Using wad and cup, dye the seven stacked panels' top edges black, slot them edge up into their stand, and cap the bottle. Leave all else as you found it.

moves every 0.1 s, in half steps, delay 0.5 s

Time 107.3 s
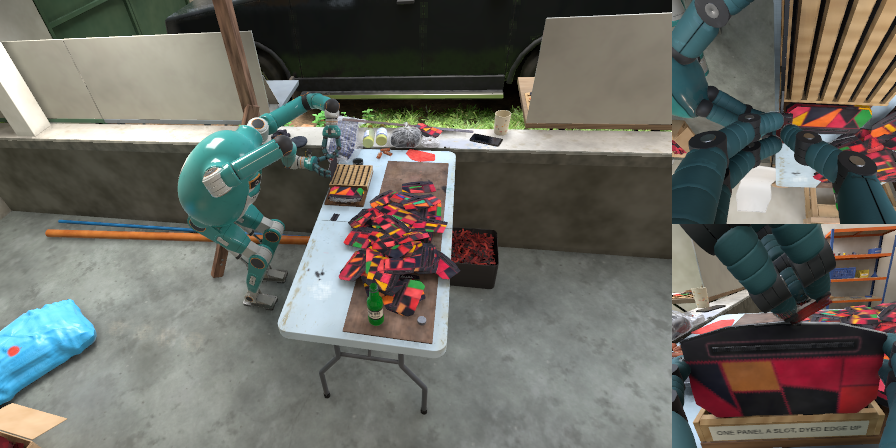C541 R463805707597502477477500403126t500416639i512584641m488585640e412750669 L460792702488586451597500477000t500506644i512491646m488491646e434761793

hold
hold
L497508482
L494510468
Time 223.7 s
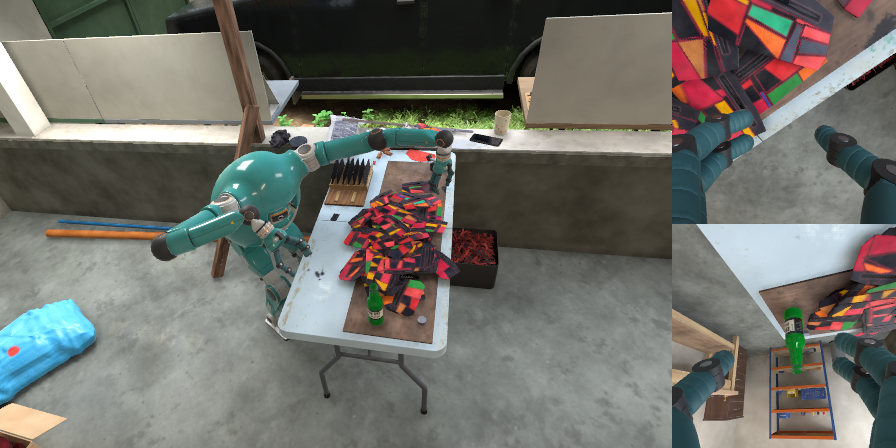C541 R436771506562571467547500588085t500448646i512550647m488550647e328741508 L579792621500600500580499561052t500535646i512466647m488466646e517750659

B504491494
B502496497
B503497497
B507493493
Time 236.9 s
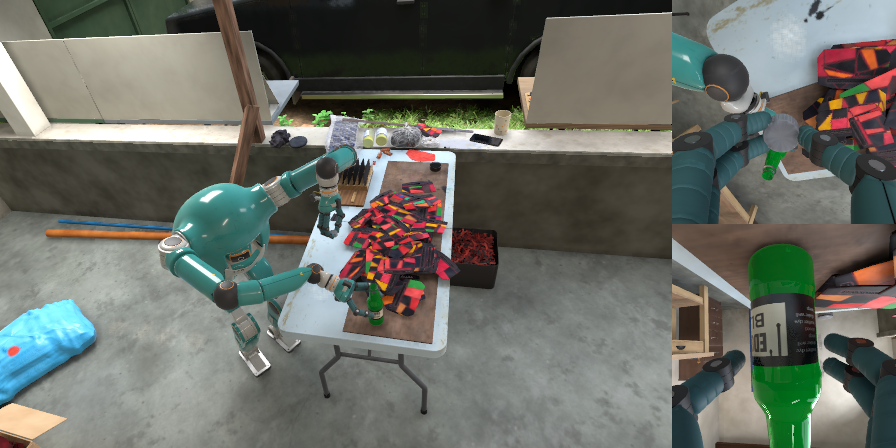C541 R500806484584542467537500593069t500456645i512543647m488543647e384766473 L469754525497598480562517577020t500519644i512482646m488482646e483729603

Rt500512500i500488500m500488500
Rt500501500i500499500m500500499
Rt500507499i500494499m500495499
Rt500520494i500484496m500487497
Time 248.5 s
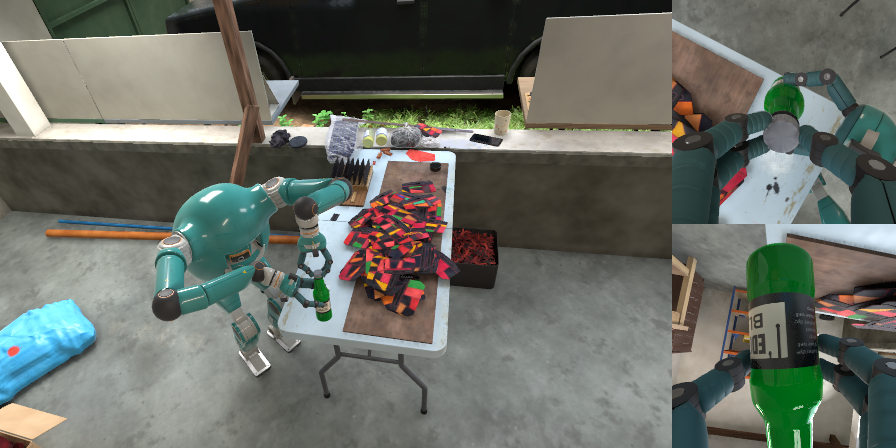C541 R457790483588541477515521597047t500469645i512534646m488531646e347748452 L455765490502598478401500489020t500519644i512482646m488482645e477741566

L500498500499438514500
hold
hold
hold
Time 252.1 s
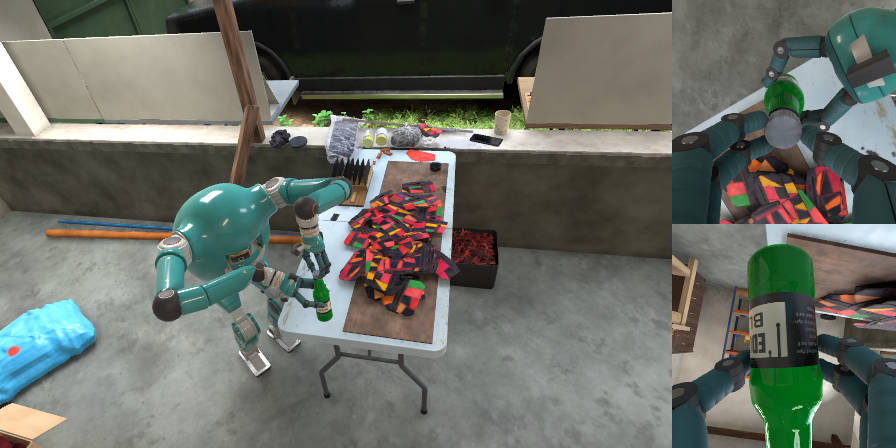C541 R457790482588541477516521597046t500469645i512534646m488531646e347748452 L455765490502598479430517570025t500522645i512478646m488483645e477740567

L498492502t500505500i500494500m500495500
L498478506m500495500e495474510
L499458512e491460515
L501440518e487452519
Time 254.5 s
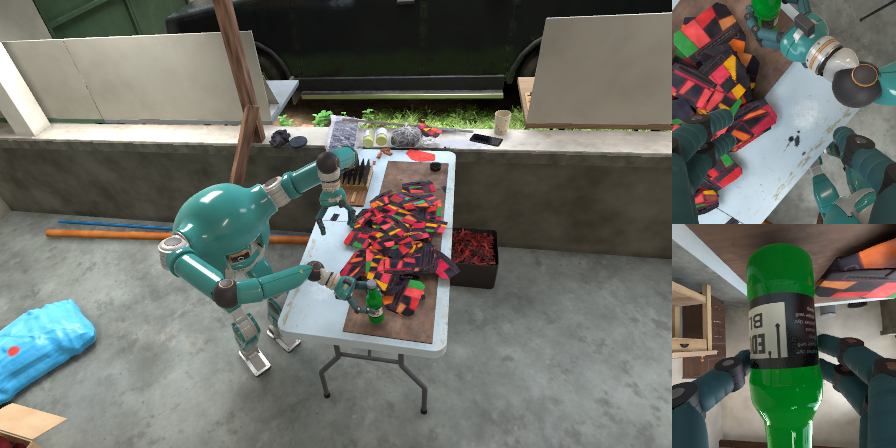C541 R500803483584542465539499592046t500469645i512534646m488531646e384765474 L473751528502598478409493460084t500551645i512450646m488450647e484732605

Rt500498500i500504500m500504500
Rt500492500i500508500m500509500
Rt500487500i500512500m500513500
Ri500508500
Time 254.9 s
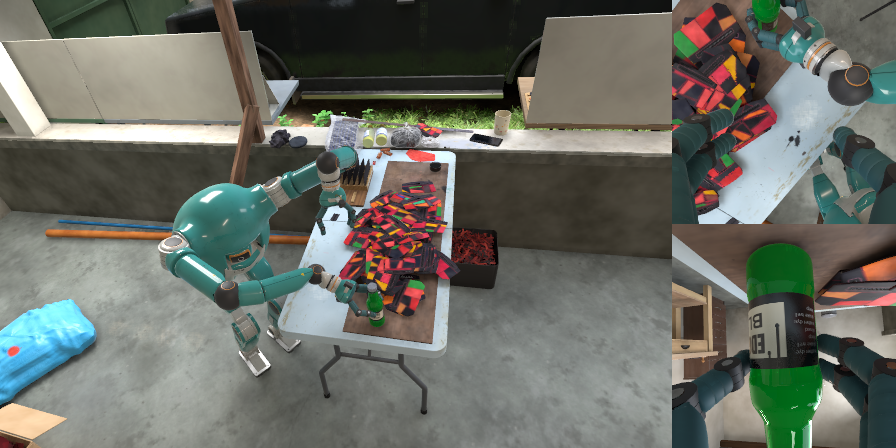C541 R501806483584542465539499592050t500466645i512534647m488531646e384767474 L473751528502598478409493460084t500551645i512450646m488450647e484732605

hold
hold
Ri500501500
hold
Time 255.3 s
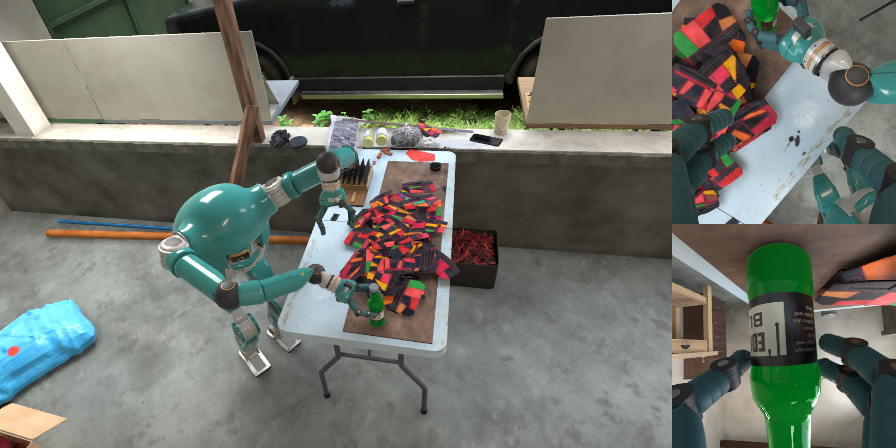C541 R501806483584542465539499592057t500463645i512539647m488536646e384767474 L473751528502598478409493460084t500551645i512450646m488450647e484732605

hold
hold
R492496502t500496500i500504500m500504500
R480490507
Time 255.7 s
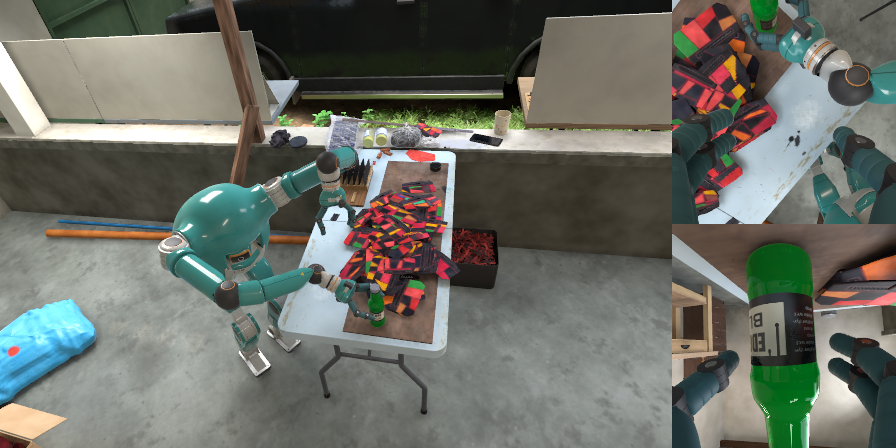C541 R500806483584542465539499592077t500452645i512546647m488546646e384767474 L473751528502598478409493460084t500551645i512450646m488450647e484732605

R465482514e481476481
R449474519e472472474
R441470524e472476474
R439470524e472476476
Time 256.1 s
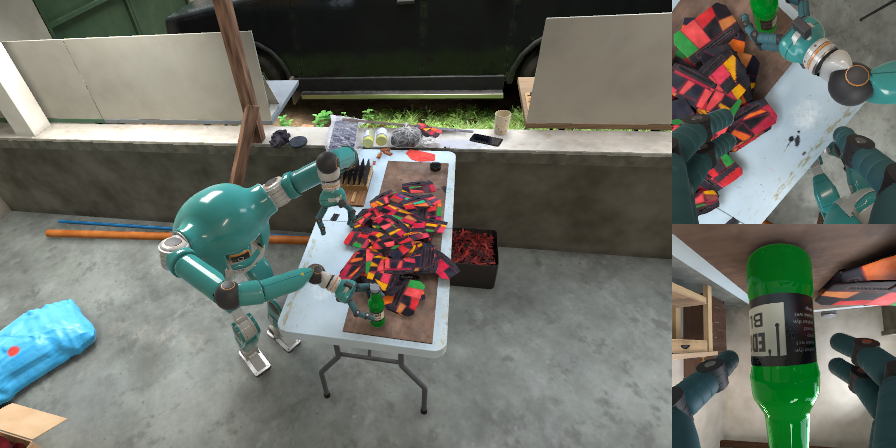C541 R500806483584542465539499592077t500452645i512547647m488546646e384767474 L473751528502598478409493460084t500551645i512450646m488450647e484732605

R433468526t500497500i500503500m500503500e471474476
R422462531e467468476 Le498496502
R424464531
R439468524
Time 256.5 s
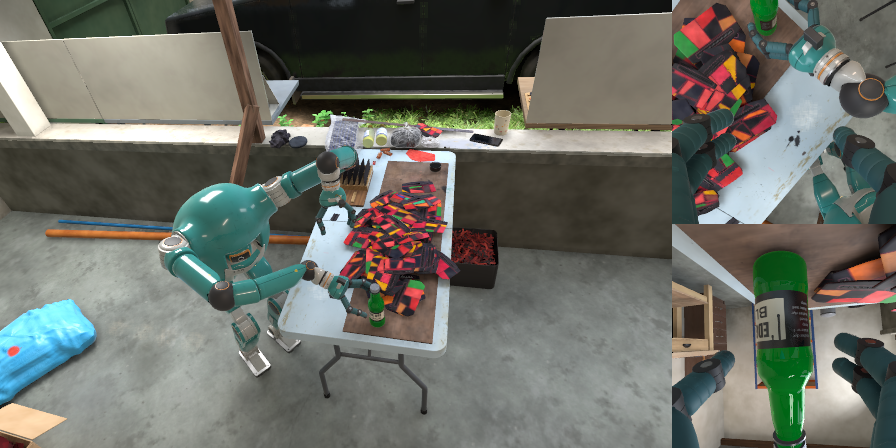C541 R491801486584542465539499592084t500449645i512550647m488550646e379762468 L473751528502598478409493460084t500551645i512450646m488450647e484731605

R461484516
R484492507
hold
hold
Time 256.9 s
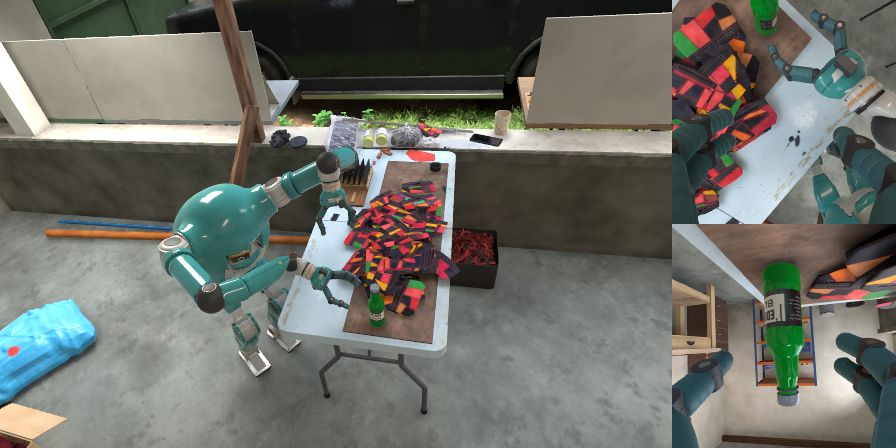C541 R476794493584541465538499592089t500446645i512552647m488552646e372756463 L473751528502598478409493460084t500551645i512450646m488450647e484731605

hold
hold
hold
hold
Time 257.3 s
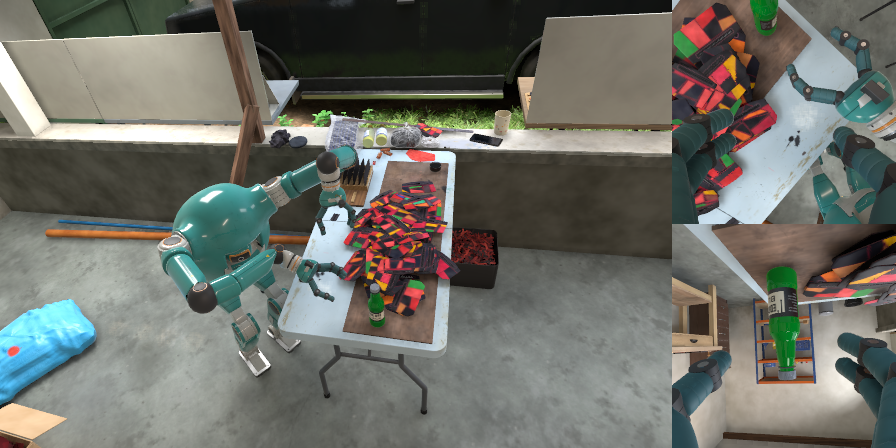C541 R469791496584542465539499592090t500446645i512553647m488553646e370754462 L473751528502598478409493460084t500551645i512450646m488450647e484731605

hold
hold
hold
hold
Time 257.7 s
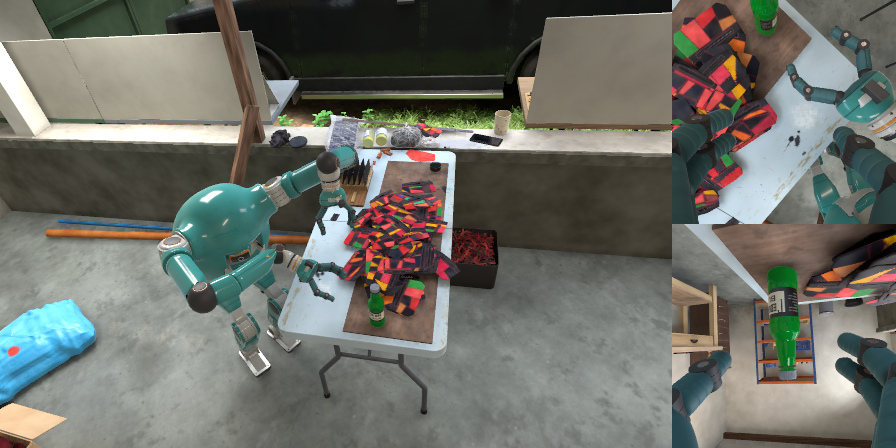C541 R469791496584542465539499592090t500446645i512553647m488553646e370754462 L473751528502598478409493460084t500551645i512450646m488450647e484731605

hold
hold
hold
hold
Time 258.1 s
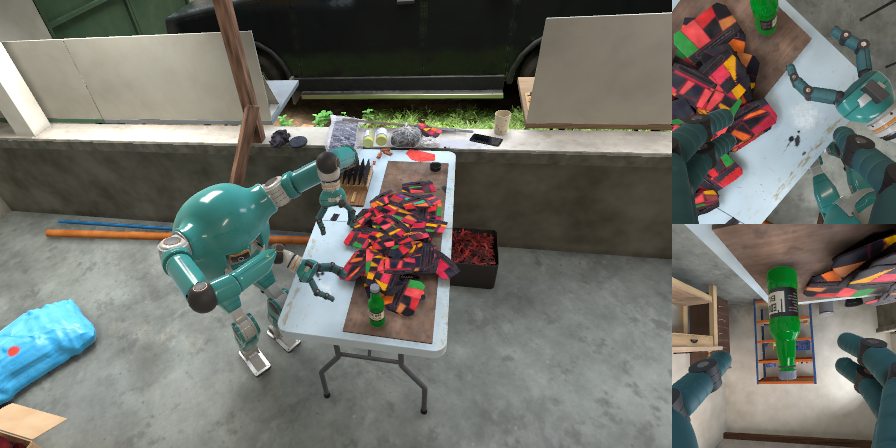C541 R469791496584542465539499592090t500446645i512553647m488553646e370754462 L473751528502598478409493460084t500551645i512450646m488450647e484731605

hold
hold
hold
hold
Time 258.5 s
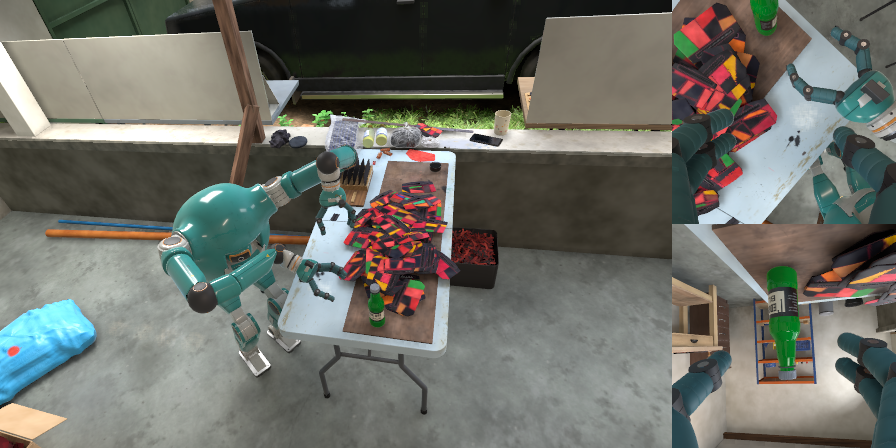C541 R469791496584542465539499592090t500446645i512553647m488553646e370754462 L473751528502598478409493460084t500551645i512450646m488450647e484731605

hold
hold
hold
hold
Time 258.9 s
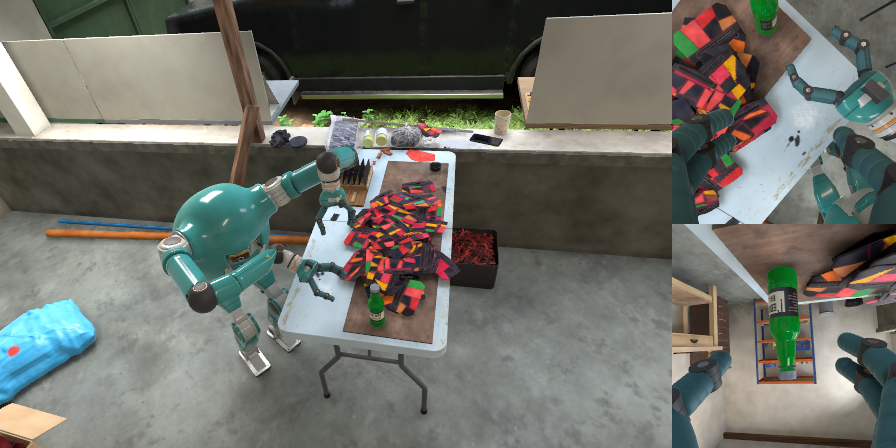C541 R469791496584542465539499592090t500446645i512553647m488553646e370754462 L473751528502598478409493460084t500551645i512450646m488450647e484731605

done
